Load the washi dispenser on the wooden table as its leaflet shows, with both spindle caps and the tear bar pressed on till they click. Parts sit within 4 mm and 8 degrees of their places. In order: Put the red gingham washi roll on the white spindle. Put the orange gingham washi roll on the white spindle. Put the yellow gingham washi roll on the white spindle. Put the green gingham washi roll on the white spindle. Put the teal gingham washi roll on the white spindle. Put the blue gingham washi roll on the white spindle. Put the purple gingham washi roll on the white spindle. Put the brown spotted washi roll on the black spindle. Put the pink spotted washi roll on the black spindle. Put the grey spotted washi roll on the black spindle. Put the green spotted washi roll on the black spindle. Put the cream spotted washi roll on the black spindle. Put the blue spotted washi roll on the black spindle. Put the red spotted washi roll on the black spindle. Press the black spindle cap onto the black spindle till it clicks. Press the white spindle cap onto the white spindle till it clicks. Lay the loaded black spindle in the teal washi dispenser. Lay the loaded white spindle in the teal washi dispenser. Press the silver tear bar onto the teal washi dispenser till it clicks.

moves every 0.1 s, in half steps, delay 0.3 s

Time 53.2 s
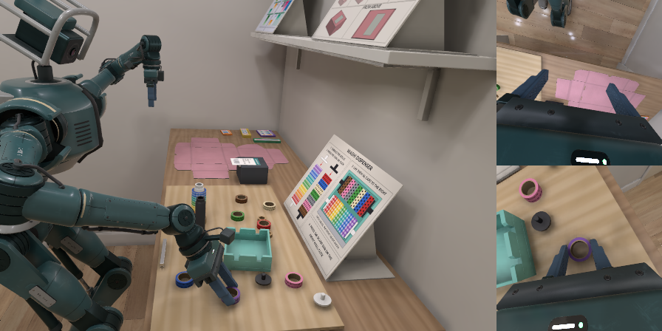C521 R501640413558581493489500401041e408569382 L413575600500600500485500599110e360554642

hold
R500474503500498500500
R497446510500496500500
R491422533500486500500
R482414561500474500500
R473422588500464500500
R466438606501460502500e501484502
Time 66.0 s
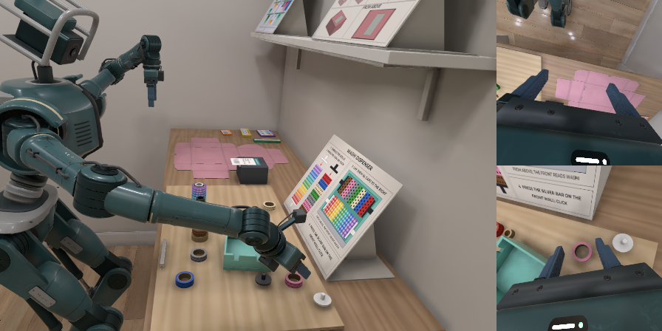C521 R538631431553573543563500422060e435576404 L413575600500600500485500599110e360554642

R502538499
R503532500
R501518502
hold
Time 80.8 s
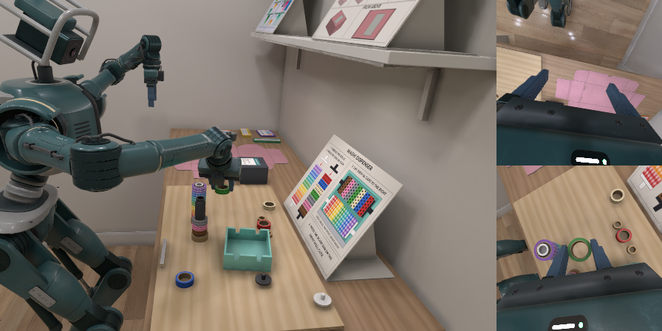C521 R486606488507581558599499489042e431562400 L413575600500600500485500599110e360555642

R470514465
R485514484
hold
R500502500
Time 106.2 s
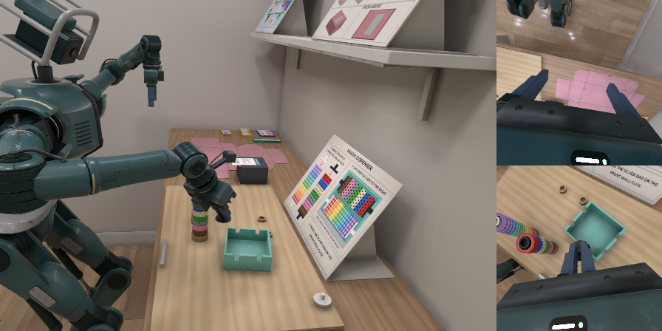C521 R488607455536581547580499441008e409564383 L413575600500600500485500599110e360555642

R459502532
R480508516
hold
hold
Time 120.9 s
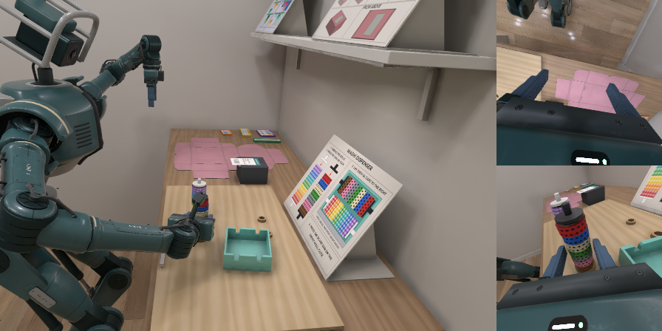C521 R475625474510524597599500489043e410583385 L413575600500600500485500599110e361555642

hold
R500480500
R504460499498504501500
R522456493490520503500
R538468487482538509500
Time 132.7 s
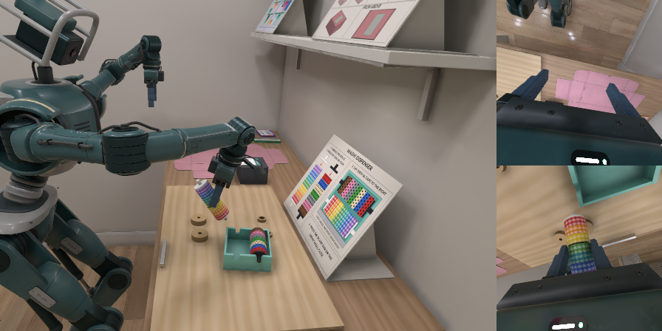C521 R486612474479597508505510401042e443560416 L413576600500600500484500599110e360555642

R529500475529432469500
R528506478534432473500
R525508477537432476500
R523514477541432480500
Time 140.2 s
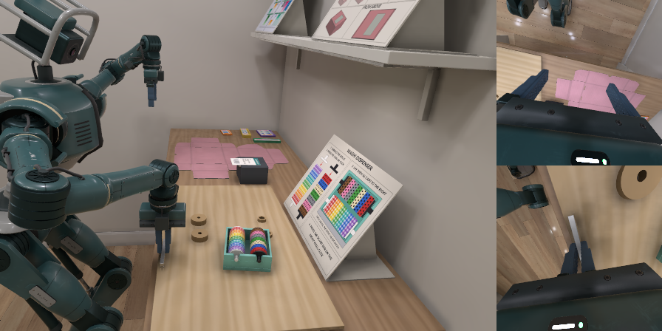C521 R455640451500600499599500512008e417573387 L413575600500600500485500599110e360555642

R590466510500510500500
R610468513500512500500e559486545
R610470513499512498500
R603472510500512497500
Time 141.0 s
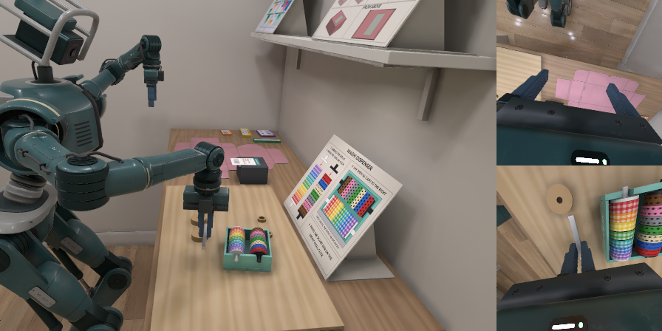C521 R486626454500600500600500501008e434569402 L413575600500600500485500599110e360555642

hold
hold
hold
hold
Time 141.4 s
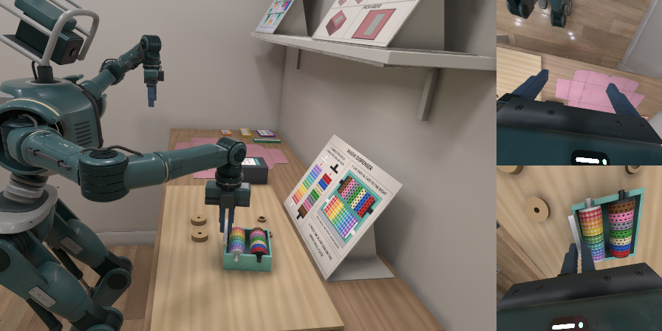C521 R494624455500600500600500500008e437569406 L413575600500600500485500599110e360555642

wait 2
R498508501
R497516500500502500500
R499518498
R500514500
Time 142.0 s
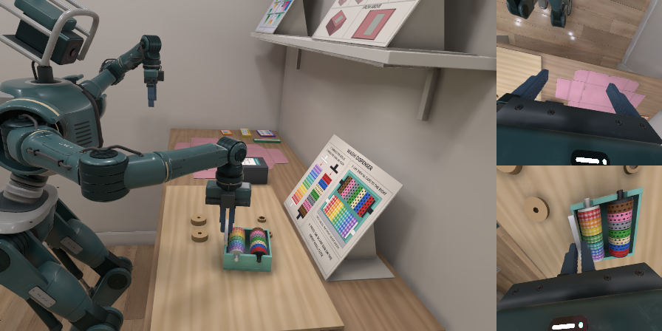C521 R494624455500600500600500500008e437569406 L413575600500600500485500599110e360555642

R500512500
R500510500
R502506499
hold
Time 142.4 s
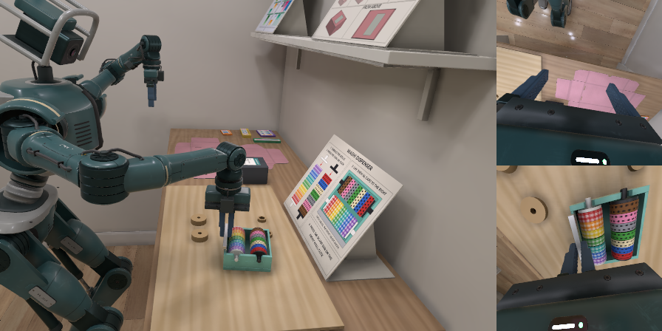C521 R494628455500600500600500499008e437571406 L413575600500600500485500599110e360555642

R504506499
R507506499
R507506499
hold
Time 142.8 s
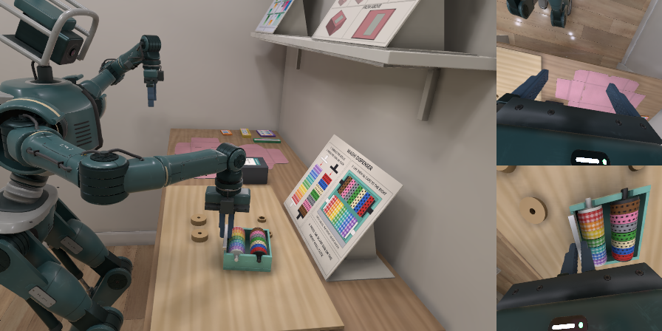C521 R494628455500600500600500499008e437571406 L413575600500600500485500599110e360555642

hold
R503500500
R500502500
hold
hold
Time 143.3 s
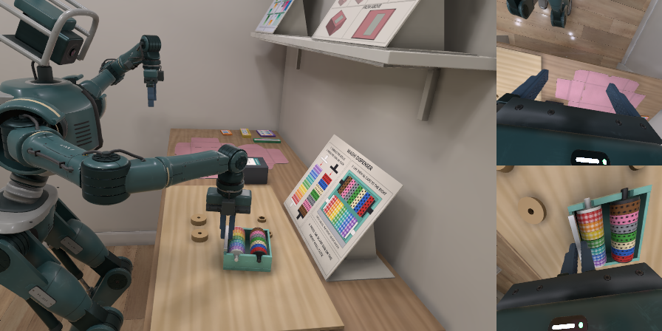C521 R495629455499600500600501499008e437571407 L413575600500600500485500599110e360555642

R500500500
hold
hold
R500506500
R500512500
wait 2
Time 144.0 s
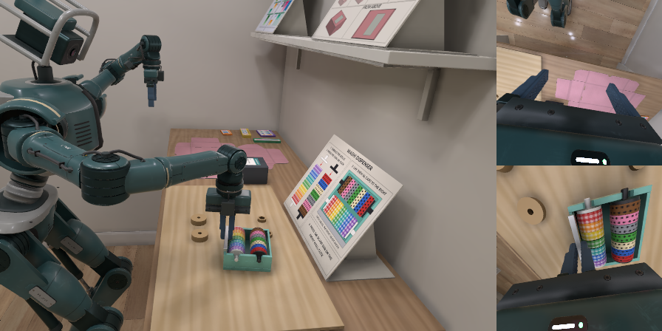C521 R495629455500600500600500499008e437571407 L413575600500600500485500599110e360555642

R499510498
hold
hold
R500504500
R500498500500500500514
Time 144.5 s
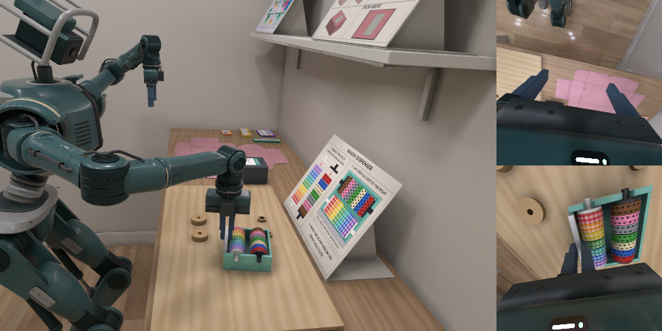C521 R495629455500600500600500499008e437571406 L413575600500600500485500599110e360555642

R500496500500500500504
hold
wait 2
R500498500
R500494500
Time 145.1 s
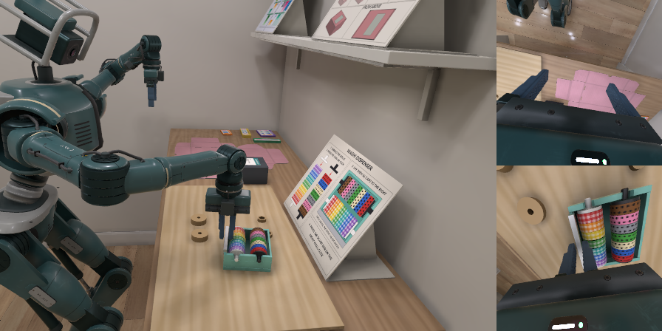C521 R494629455500600500600500499012e437571406 L413575600500600500485500599110e360555642

R500480500
R500462497
R501446494
R501436492
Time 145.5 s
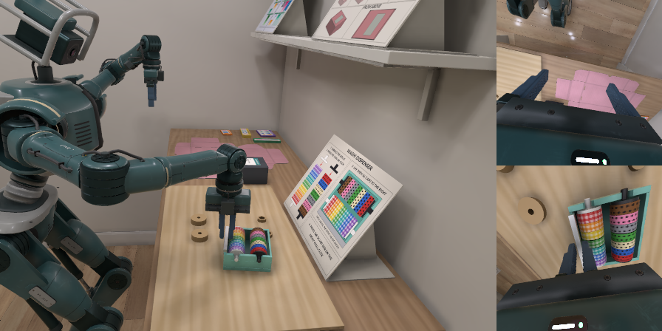C521 R494628455500600500600500499012e437570406 L413575600500600500485500599110e360555642

R501432482
R501430469500500500528
R500434459e486468486
R501440456
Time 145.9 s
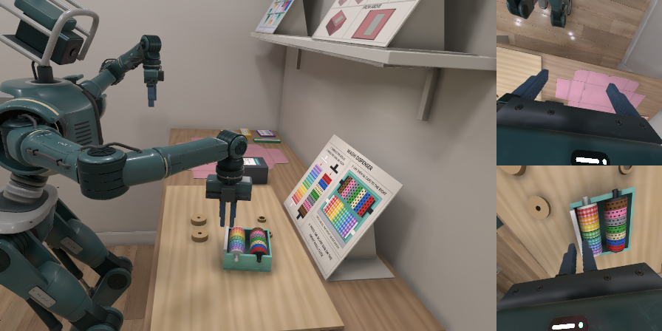C521 R495616454500600500600500499012e436566405 L413575600500600500485500599110e360555642

R501454463
R500470474498500501500
R500484487
hold
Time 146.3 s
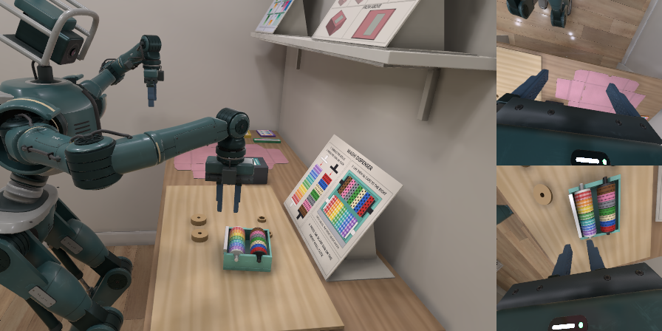C521 R494602445501600500600499499037e433560402 L413575600500600500485500599110e360555642

hold
hold
hold
hold
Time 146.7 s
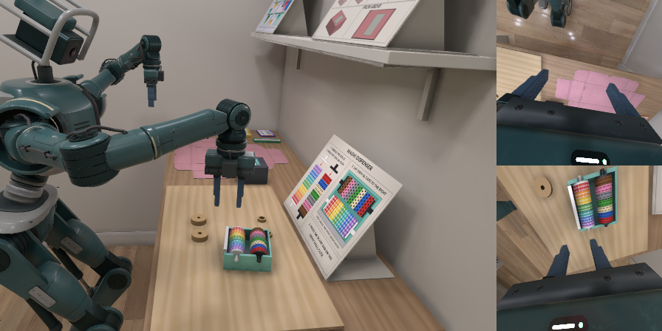C521 R494599443500600500600500499040e433560402 L413575600500600500485500599110e360555642

hold
hold
hold
hold
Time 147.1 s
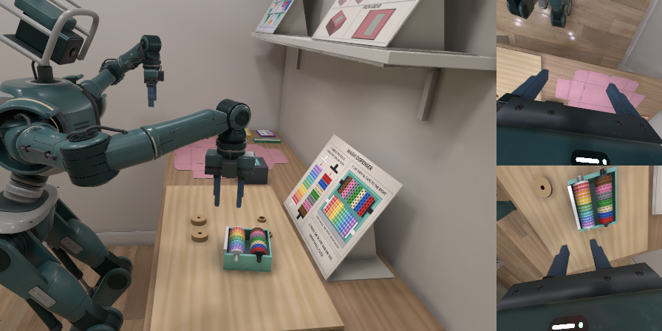C521 R494599443500600499600500499040e433560402 L413575600500600500485500599110e360555642

hold
hold
hold
hold
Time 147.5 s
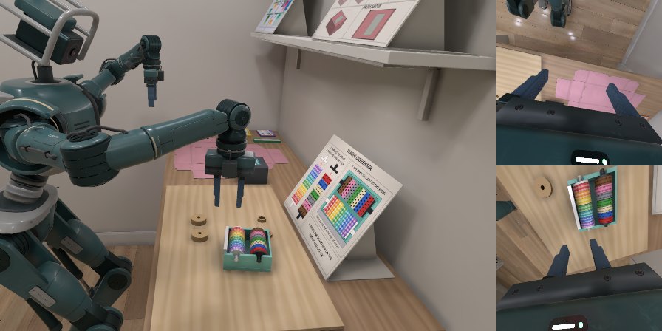C521 R494599443500600499600500499040e433560402 L413575600500600500485500599110e360555642

done
